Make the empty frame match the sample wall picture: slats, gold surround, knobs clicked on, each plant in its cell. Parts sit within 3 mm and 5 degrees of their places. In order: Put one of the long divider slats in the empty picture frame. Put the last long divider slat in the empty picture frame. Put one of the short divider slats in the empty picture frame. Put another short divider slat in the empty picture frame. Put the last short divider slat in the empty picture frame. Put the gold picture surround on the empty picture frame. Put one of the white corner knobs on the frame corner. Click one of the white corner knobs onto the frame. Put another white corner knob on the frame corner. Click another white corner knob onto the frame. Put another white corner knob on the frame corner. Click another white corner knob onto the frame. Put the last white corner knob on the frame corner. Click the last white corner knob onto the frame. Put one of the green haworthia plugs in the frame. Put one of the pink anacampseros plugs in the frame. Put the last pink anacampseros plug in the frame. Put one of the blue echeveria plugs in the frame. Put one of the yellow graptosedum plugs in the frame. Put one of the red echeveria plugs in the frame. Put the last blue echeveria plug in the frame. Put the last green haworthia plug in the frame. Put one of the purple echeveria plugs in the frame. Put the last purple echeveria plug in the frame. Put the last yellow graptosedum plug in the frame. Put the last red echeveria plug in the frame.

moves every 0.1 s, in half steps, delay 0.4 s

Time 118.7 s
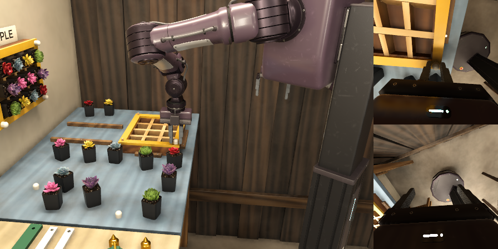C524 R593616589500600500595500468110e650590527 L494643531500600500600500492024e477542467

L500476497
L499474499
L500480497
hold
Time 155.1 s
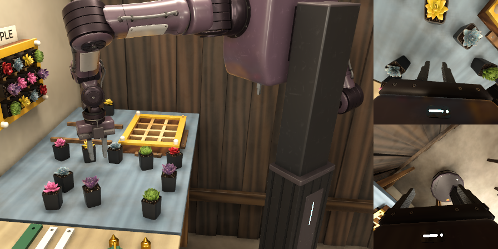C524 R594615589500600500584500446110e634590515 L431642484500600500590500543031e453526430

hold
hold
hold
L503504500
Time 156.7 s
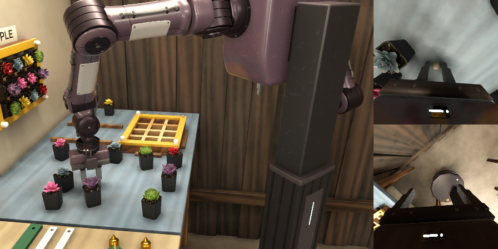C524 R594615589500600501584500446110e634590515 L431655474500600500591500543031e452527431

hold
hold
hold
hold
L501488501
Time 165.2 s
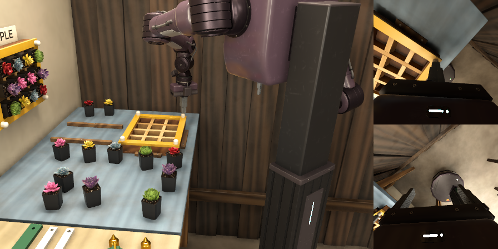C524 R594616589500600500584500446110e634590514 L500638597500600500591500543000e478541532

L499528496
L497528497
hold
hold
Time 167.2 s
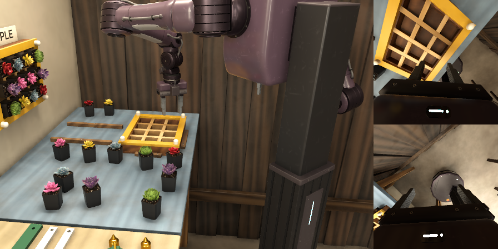C524 R594615589500600500584500446110e634590515 L487627559500600501592500538057e448531499

L467506399500504500500
L468508397
L468506403499504501500
L472504413
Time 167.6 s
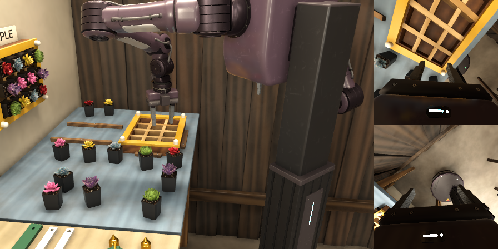C524 R594615589500600500584500446110e634590515 L479629536500600500594500535057e442529476

L480502439500502500500
L489502466
L499502487
hold
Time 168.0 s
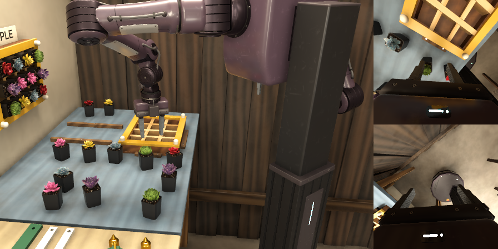C524 R594615589500600500584500446110e634590515 L471631512500600500595500532057e444528452

L503498500
hold
L501498499
hold
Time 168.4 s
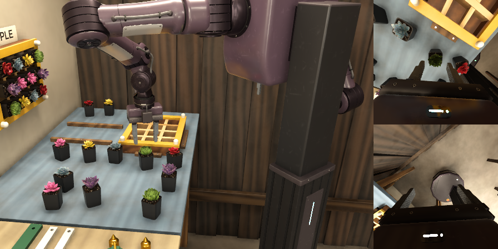C524 R594615589500600500584500446110e634590515 L469631507500600500595500532057e446527446

hold
hold
L504500502
hold
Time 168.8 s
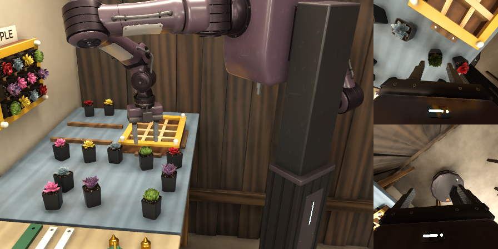C524 R594615589500600501584500446110e634590515 L469631507500600500595500532057e446527446

hold
L501498499
L501502499
L501512499500496500500
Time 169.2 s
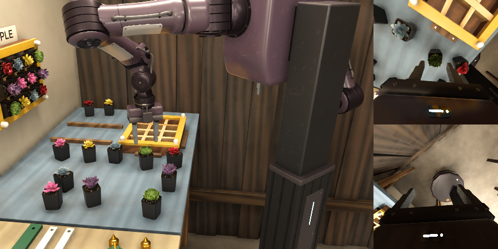C524 R594615589500600500584500446110e634590515 L469631508500600500595500532057e445527446

L501532499500492500500
L501554499500490500500
L501554499
L501538499500496500500
L501518499
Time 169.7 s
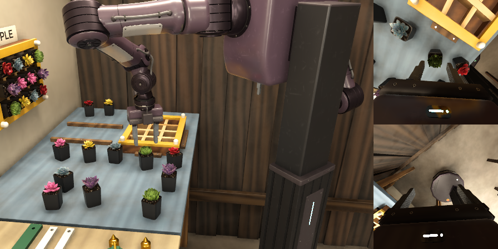C524 R594615589500600500584500446110e634590515 L469637507500600500593500536057e445528448

L503504500501500501500
hold
L501498499
L501500499500500500497
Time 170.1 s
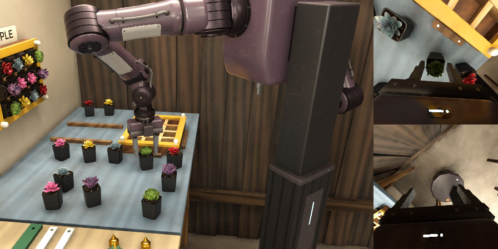C524 R594615589500600500584500446110e634590515 L469644507500600500592500538057e444532451

hold
hold
L501498499500500500497
hold
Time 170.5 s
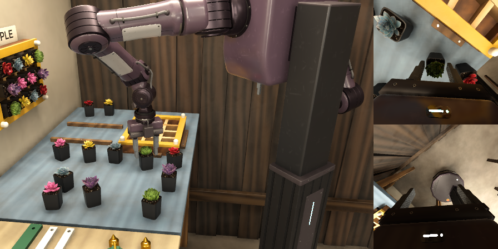C524 R594615589500600500584500446110e634590515 L469644507500600500593500538057e445532451

L503498500500500500497
hold
L501498501500500500497
hold
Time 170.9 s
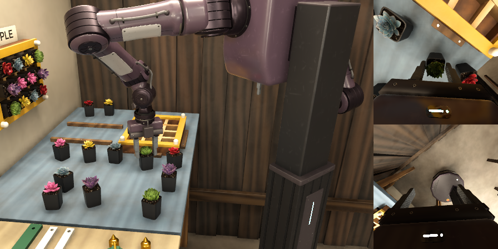C524 R594615589500600500584500446110e634590515 L469644507500600500593500538048e445532451

L501498499501500501497
hold
hold
hold
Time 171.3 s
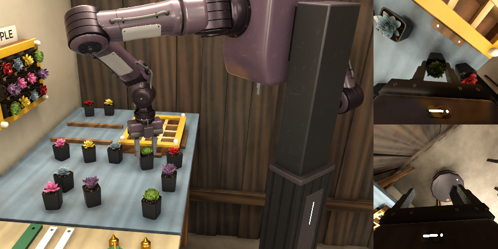C524 R594615589500600500584500446110e634590515 L469644508500600500593500538045e444532451

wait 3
L503498500
L504498502
hold
hold
L501498499
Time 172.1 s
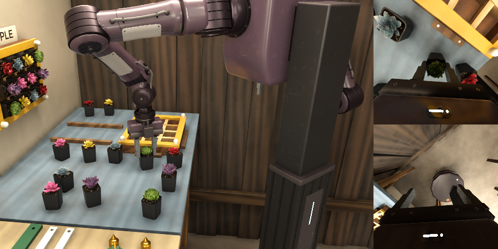C524 R594615589500600500584500446110e634590515 L469644507500600500593500538045e445532451

L501496499
L501488501
L501476504
L500452517
L498432532499502501500
L496434556499508501500
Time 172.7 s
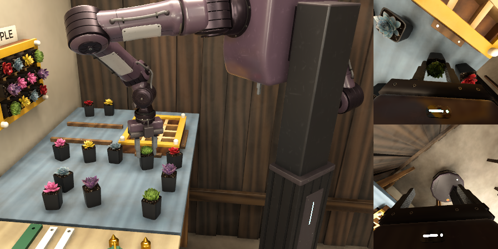C524 R594615589500600500584500446110e634590515 L469644508500600500593500538045e445531451

L491448578500514500500
L488466592499518499500e487488587
L489482599500518500500
L491492600500518500500
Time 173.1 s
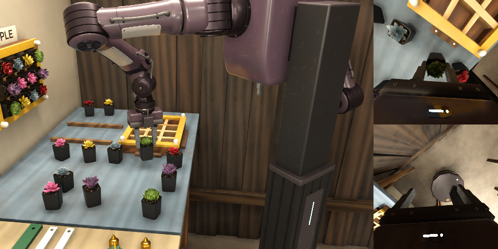C524 R594615589500600501584500446110e634590515 L468632513500600500593500537045e444529454

L491496600500518500500
L489496602501518501500
L488498600501516501500
L489498599501516501500
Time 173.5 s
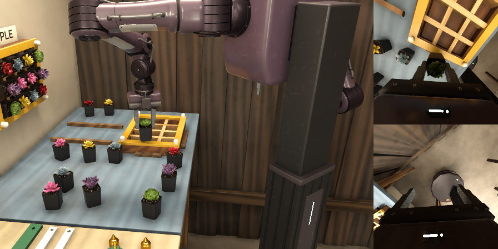C524 R594616589500600500584500446110e634590515 L465626537500600500597500522045e442527474

L489498602500518500500
L489498602500518500500e542494596
L489498599501516501500e548498590
L488498595501516501500e555506583
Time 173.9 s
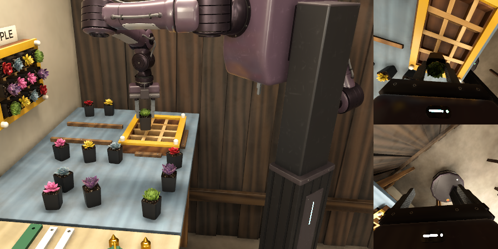C524 R594615589500600500584500446110e634590514 L463626556500600500599500511045e446528494

L488498583501514501500e559506579
L492496558501510501500
L495498530
L497500508
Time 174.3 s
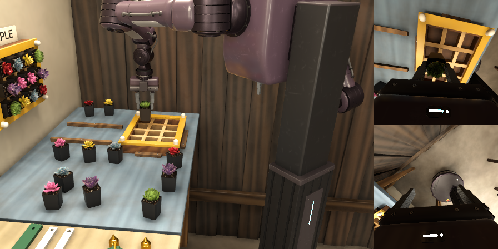C524 R594616589500600500584500446110e634590515 L460626579500600499600500498045e456528514

hold
hold
L500498497
hold
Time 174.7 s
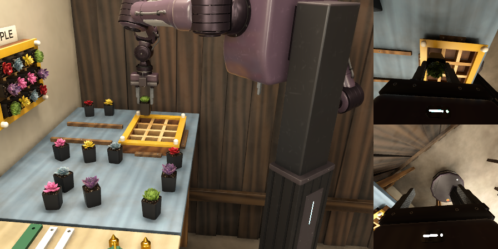C524 R594616589500600500584500446110e634590514 L459626591500600499600500491045e463529523

hold
hold
L500498494
hold
hold
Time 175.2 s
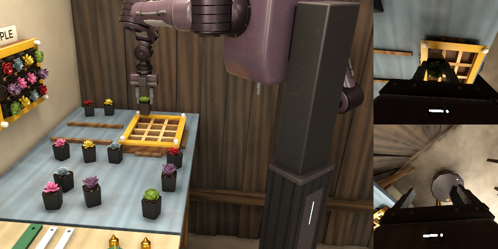C524 R594616589500600500584500446110e634590514 L459626591500600500600500491045e463529523

L500498497
hold
hold
hold
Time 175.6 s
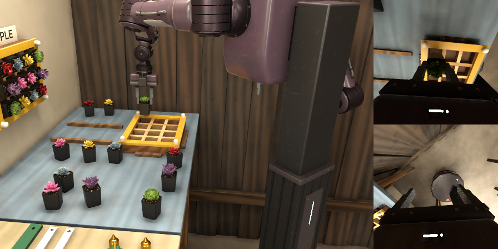C524 R594616589500600500584500446110e634590514 L459626591500600500600500492045e463529522

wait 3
L500500497
L500506497
L500516497501502499500
L500524497
L499534496
L500540497
L501542499
L503542497
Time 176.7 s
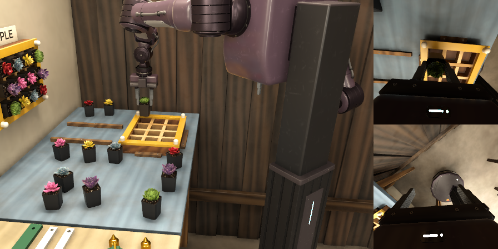C524 R594616589500600500584500446110e634590514 L458630591500600500600500491045e463531522

L502530496
L500516497
hold
hold
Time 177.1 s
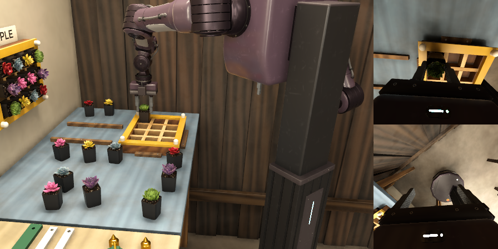C524 R594616589500600500584500446110e634590514 L458639591500600500600500491045e467537524

L503500497500500500506
hold
hold
hold
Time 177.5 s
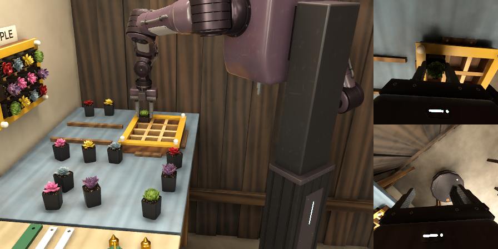C524 R594616589500600500584500446110e634590514 L458642591500600500600500491045e468538525

hold
hold
L500496497
L500486497
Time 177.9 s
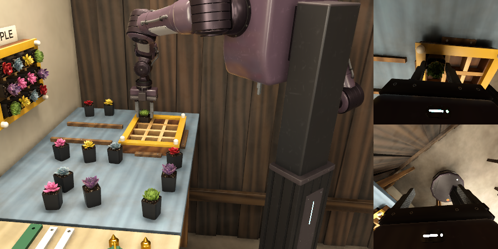C524 R594616589500600500584500446110e634590514 L458642591500600500600500491051e468538525

L500474497
L499448496
L493426490499500501500
L479430473496504501500
L463448455490508501506
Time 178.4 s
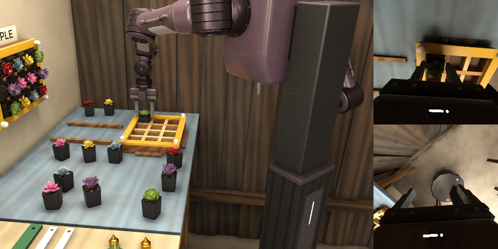C524 R594616589500600500584500446110e634590514 L458639591500600500600500491051e467537524

L443472438484512501500
L431492428483514502500
L427502423483514502500
L428502422483514502500
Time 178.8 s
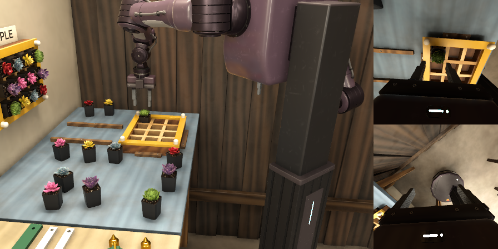C524 R594616589500600500584500446110e634590514 L454626586499600496599500488051e461528520

L427502421483514505500
L427502421483514505500
L428502422483514505500
L427500423483516505500
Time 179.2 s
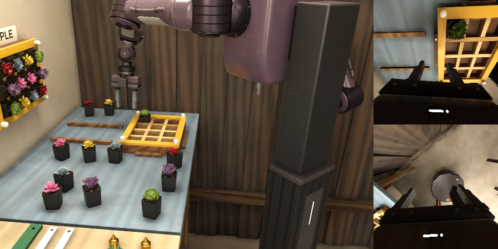C524 R594616589500600500584500446110e634590514 L438625570496599484597500477057e457526516

L427500423481516507500
L427502423483514508500
L428502425486514508500
L428502425486514508500
